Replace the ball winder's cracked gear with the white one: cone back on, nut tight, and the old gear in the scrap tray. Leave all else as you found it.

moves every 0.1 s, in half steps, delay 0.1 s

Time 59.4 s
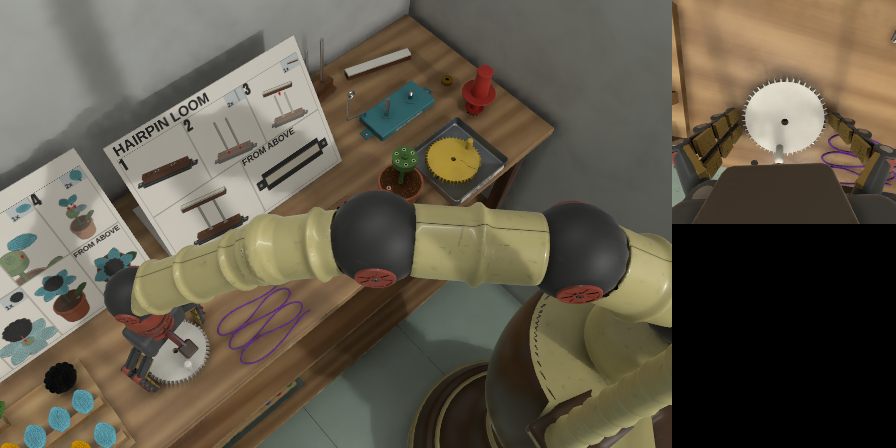C561 R430783340500600500556500583132e519655334

hold
hold
hold
hold
hold
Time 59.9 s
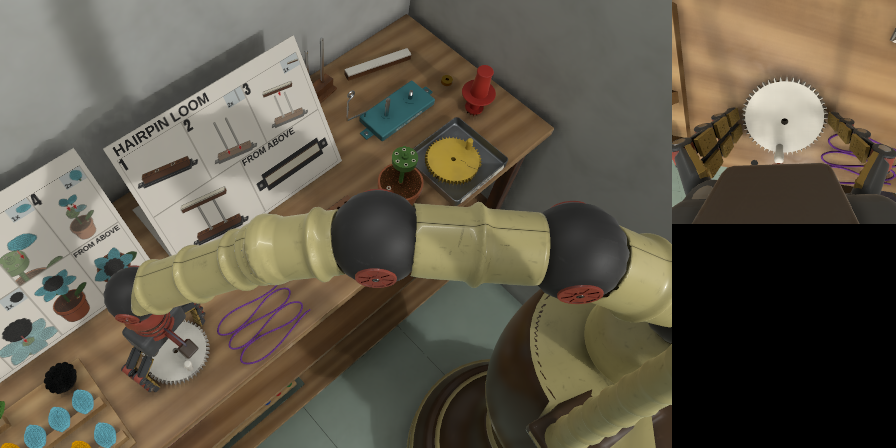C561 R430783340500600500556500583125e519655334

hold
hold
hold
hold
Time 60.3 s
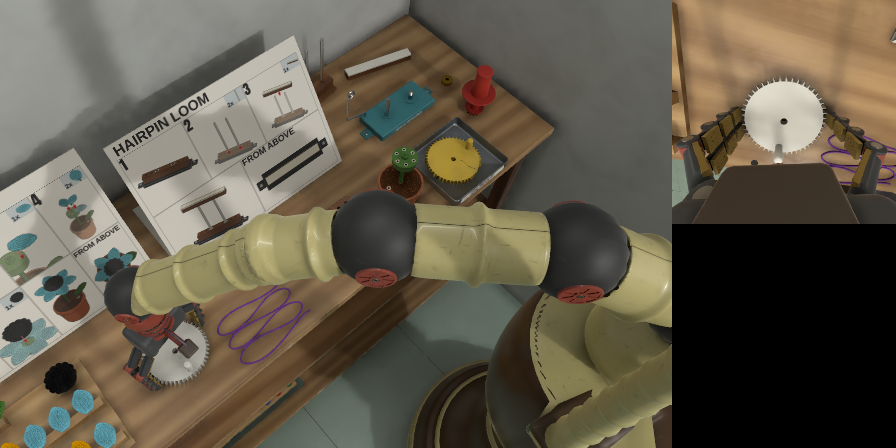C561 R430783340500600500556500583123e519655334

hold
hold
R505470503
R508442508
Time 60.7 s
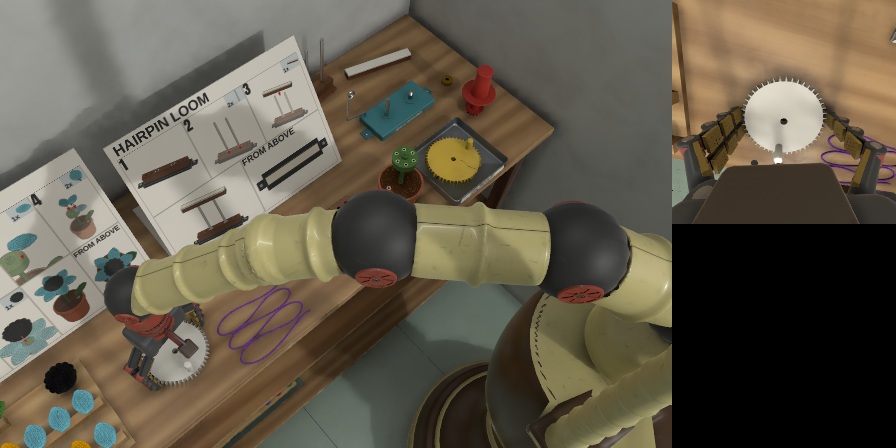C561 R430782340500600500556500583123e519655334

R521418524
R539416543500498500500
R549422558
R555432568500496500500
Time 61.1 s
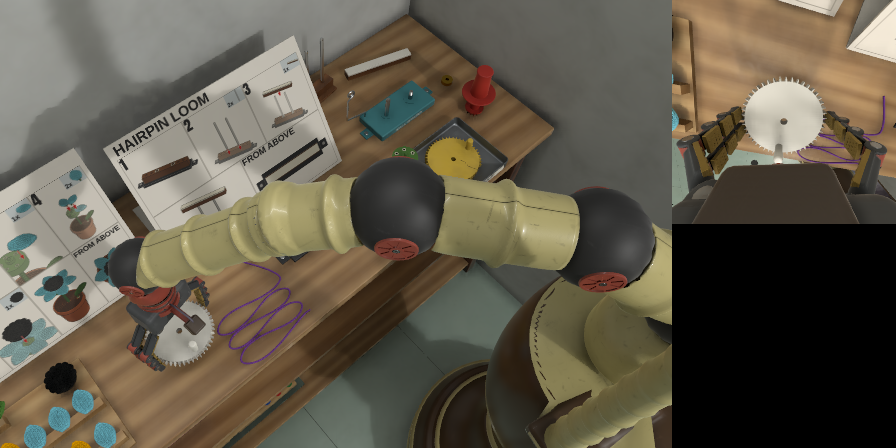C561 R437765348499600500555501583123e527638338

R560444571500496498500
R559448575500496498500
R563452576500496498500
R565456577500496498500
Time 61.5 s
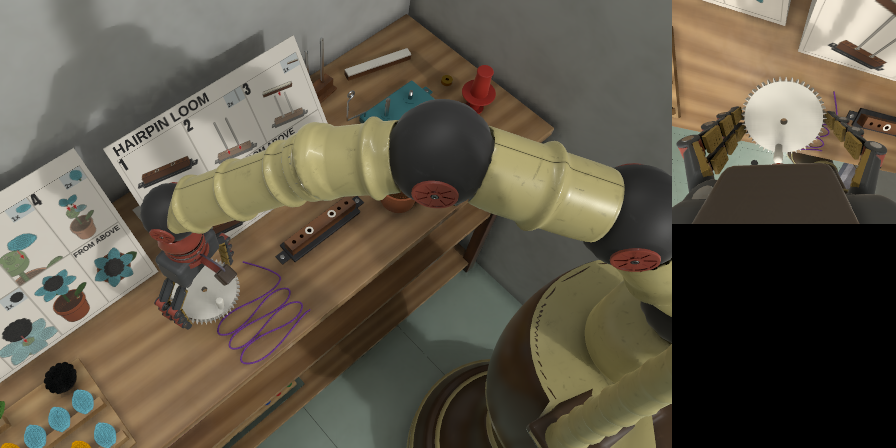C561 R449755364499600500552501585123e536625346

R565458579500496498500
R564462580
R564466580500496498500
R566468581
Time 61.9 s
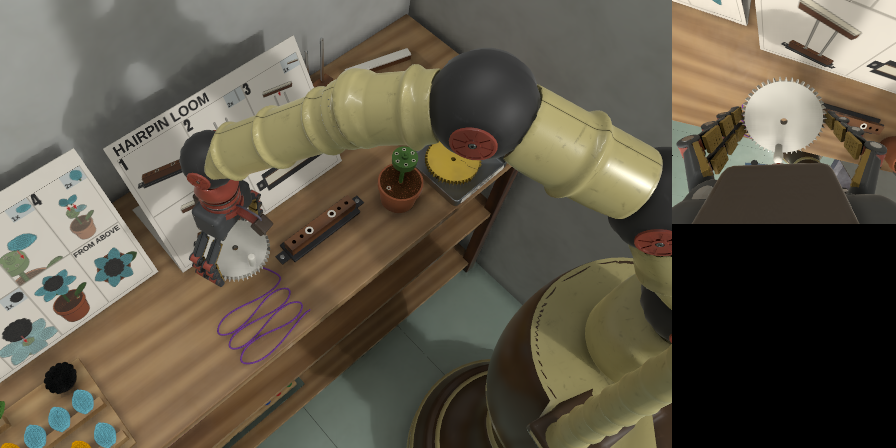C561 R463747381499600500550501587123e546617353

R566468581500496498500
R566470581500496498500
R566474581502496500500
R568476581502496500500
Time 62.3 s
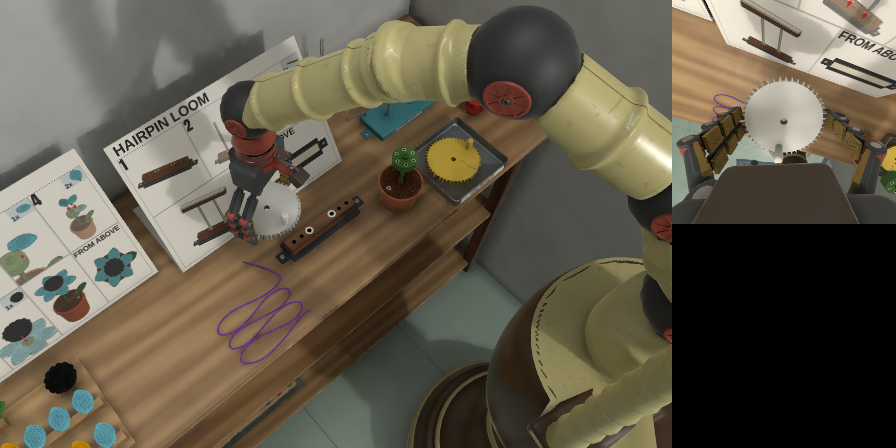C561 R476742399499600500547501588123e555611361

R568478581500496498500
R567478583500496498500
R567482583
R568482581502496500500
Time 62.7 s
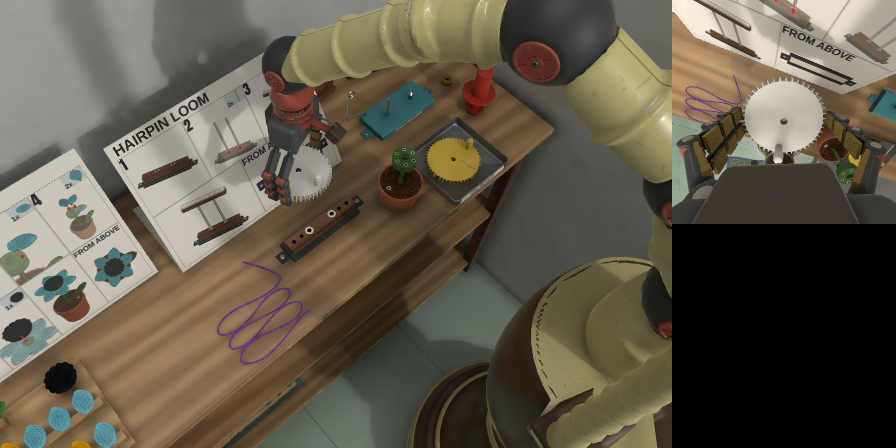C561 R491738417499600499545501589123e563608368

R566484581
R568486581500496498500
R567488583500496498500
R567490583502496499500
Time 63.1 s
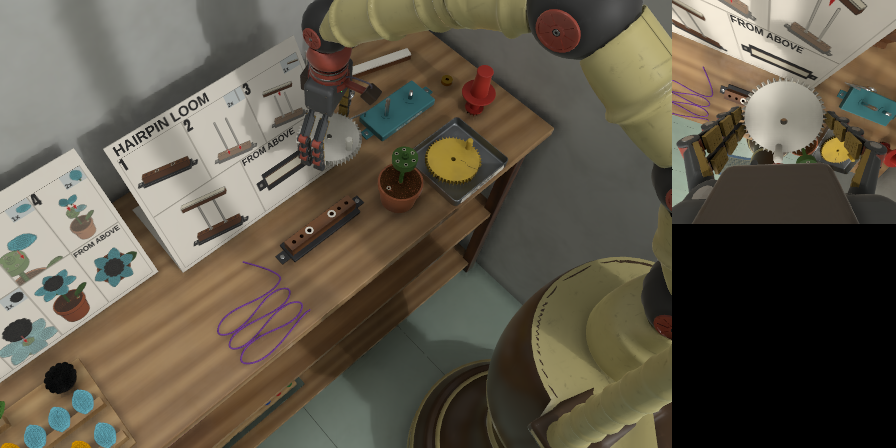C561 R505736435499600499542501591123e570607376

R568494581502496499500
R568496581500496500500
R567498583500496500500
R567502583
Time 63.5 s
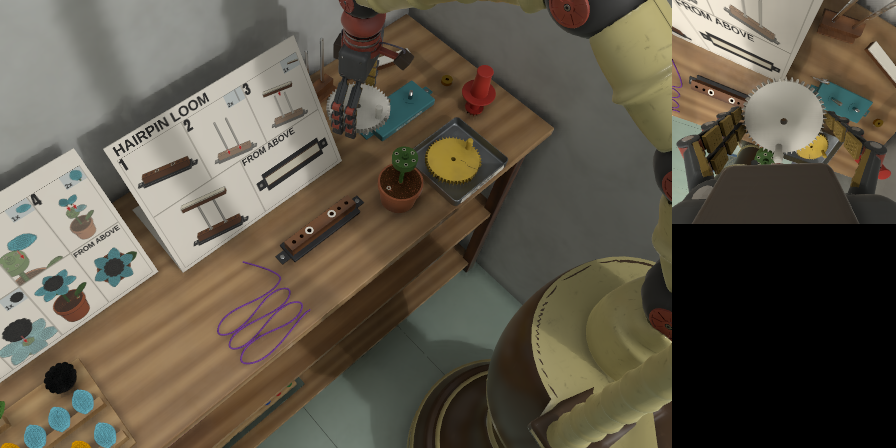C561 R519736453499600499539501592123e576609385

R566508581502496499500
R566510581
R566516581502496500500
R564522580502496500500
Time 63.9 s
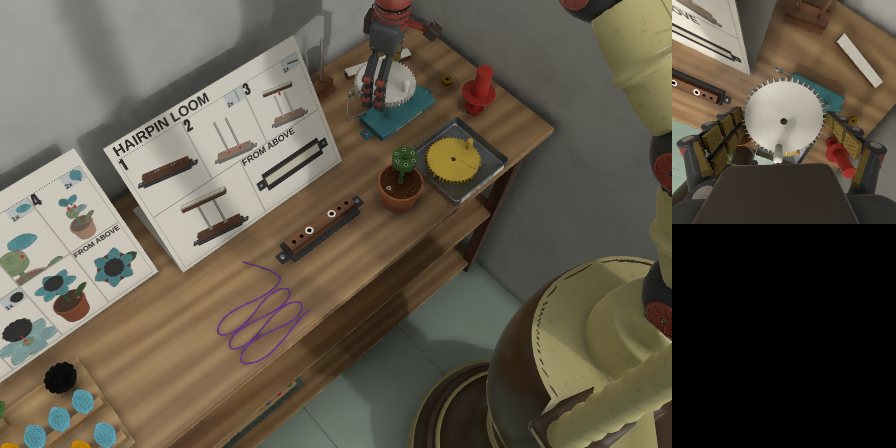C561 R533739471500600499536501593123e581614395

R563534576502496500500
R560544571
R552560561502498500500
R541574550
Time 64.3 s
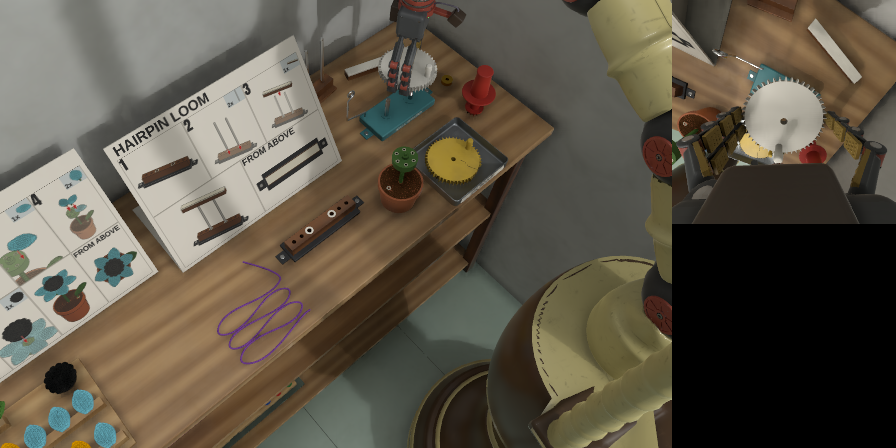C561 R546749486499600499534501594123e585623406

R524584529502498499500
R512582511
R502566500
R499544496
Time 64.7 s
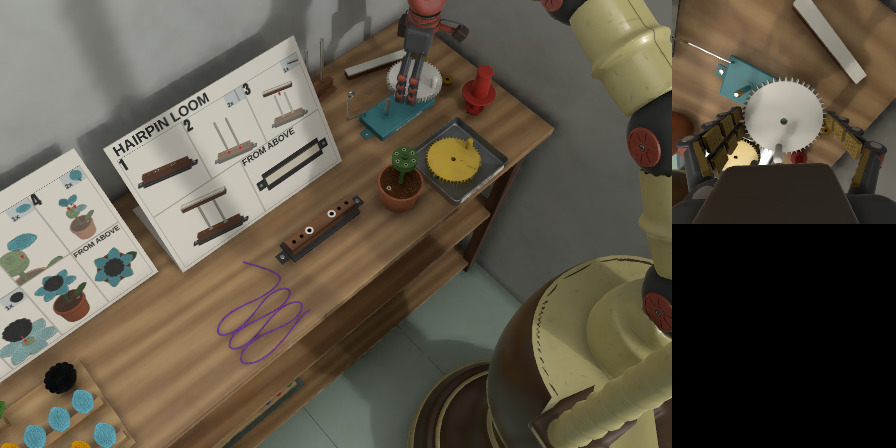C561 R549765491500600499533501594123e585632412

R499518496
R501504496
hold
hold
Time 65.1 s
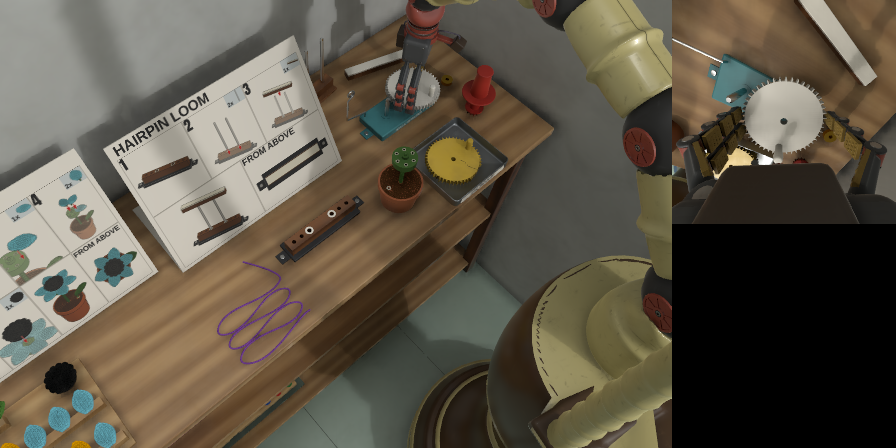C561 R549770491500600500533500594123e584636414

hold
R500500500
R500504502500500502500
R502508500
R502508499
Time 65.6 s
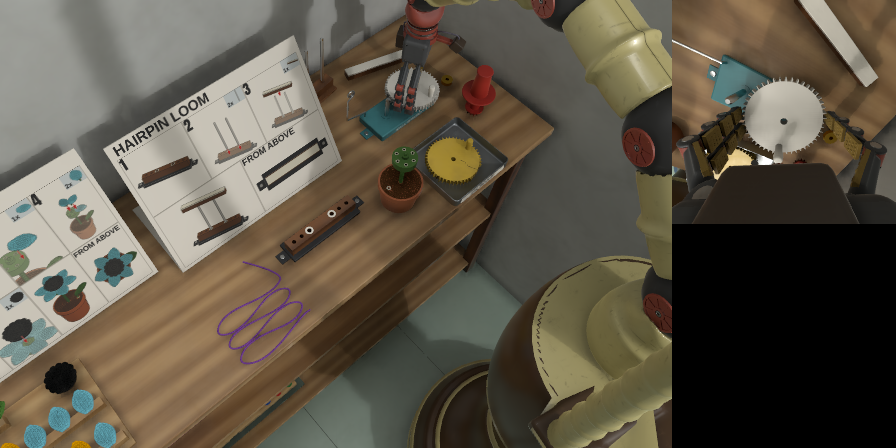C561 R549771491500600500533500594123e584637414

R502508499
R502506499
R502504499
R502502499
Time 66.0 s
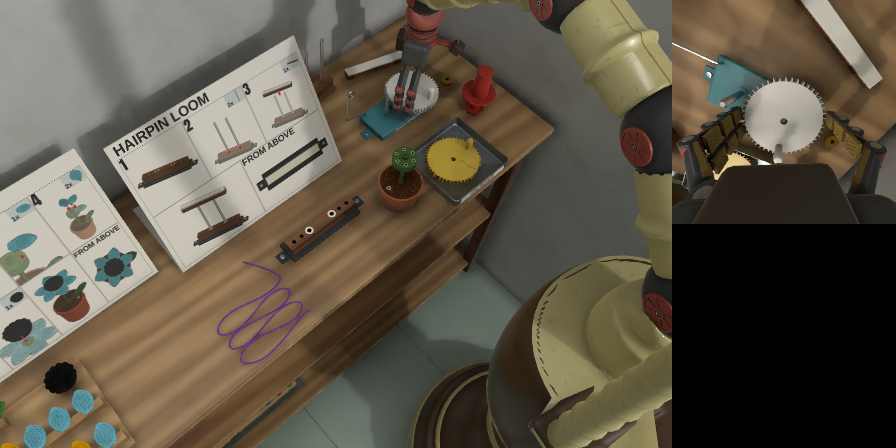C561 R549774491499600500533501594123e584639415

R500500498
R500504498
R500508498
R502512499
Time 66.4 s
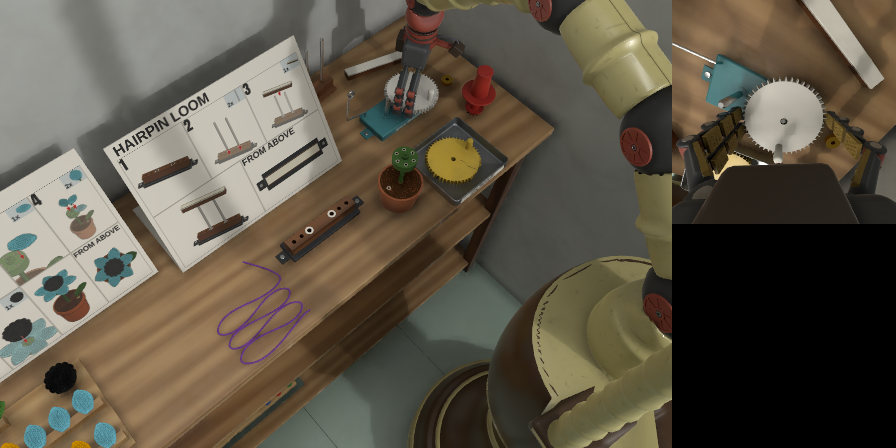C561 R549774491499600500533500594123e584639415

R500496498
hold
hold
R502494499
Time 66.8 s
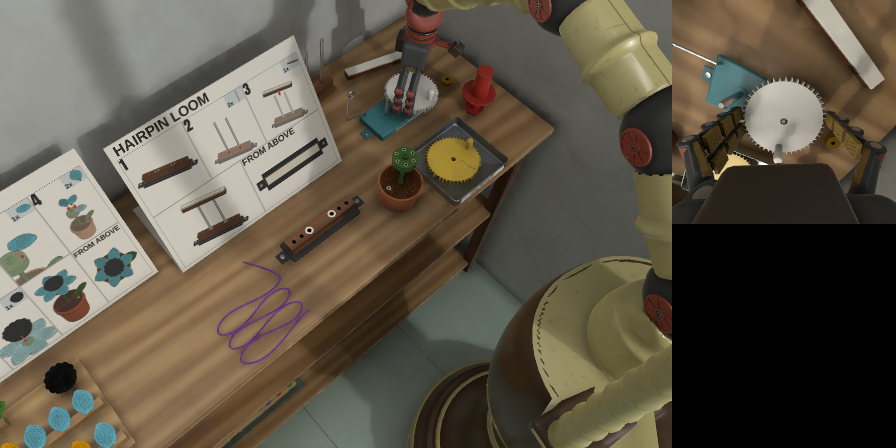C561 R548774491500600499533501594123e584639415

hold
hold
R502496499
R502498499
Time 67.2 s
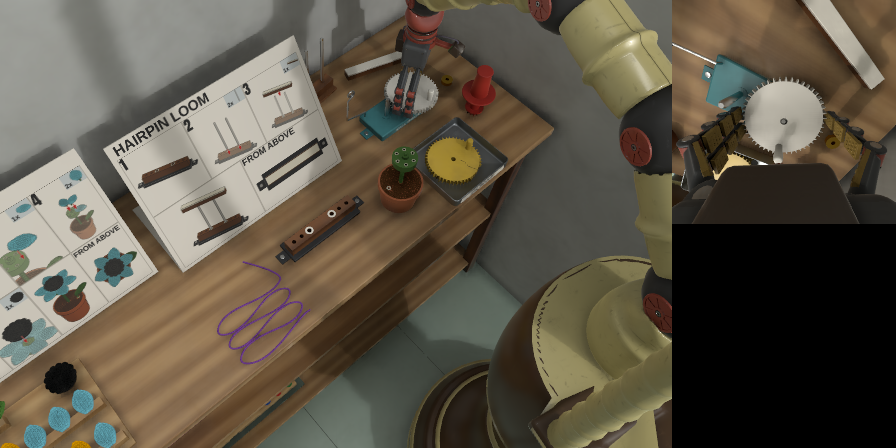C561 R549774491499600500533501594123e584639415

R500500498502500499500
hold
hold
R500496498
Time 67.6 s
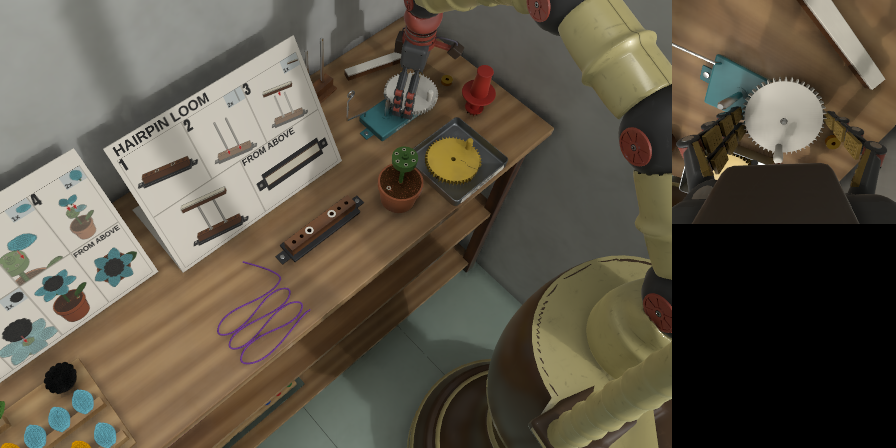C561 R548774491500600501533499594123e583639415

R500498498
R500502498
R502504499
R502504499
R502502499
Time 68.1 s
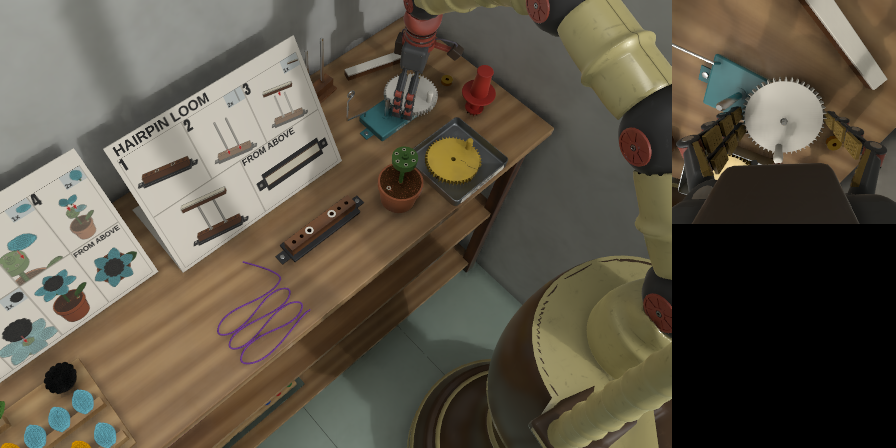C561 R548776491500600501533499594123e583640415

R502502499
R502502499500500500510
hold
hold
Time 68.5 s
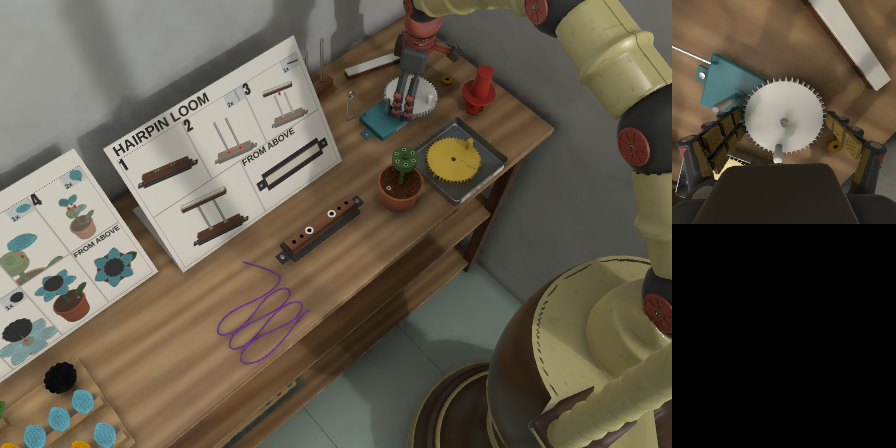C561 R548777491500600501533499594123e583641415

hold
hold
hold
hold
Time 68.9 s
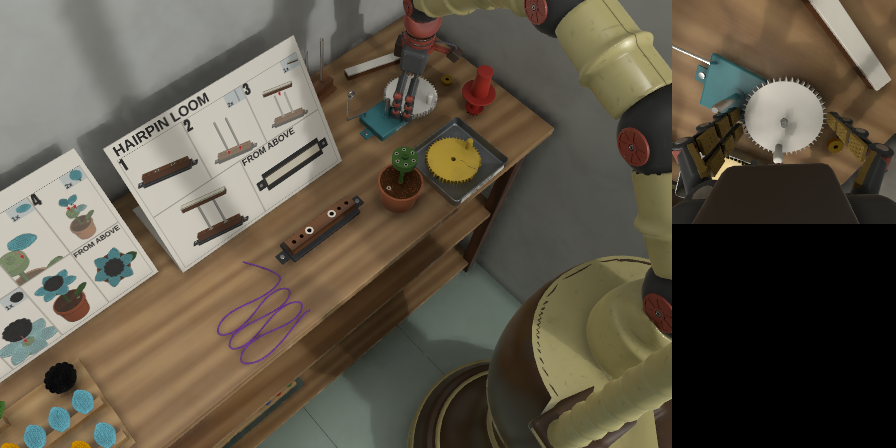C561 R548777491500600501533499594132e583641415

hold
R500468498
R500438498500500500460
R502406500500500500460
